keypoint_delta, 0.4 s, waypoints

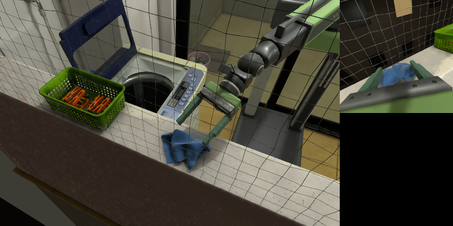R 61 549 411, -67 39 -63, -69 0 73, 88. Camera 1755, -1 76 65, 100 1 0

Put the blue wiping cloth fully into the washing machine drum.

R472523470517539513516539512
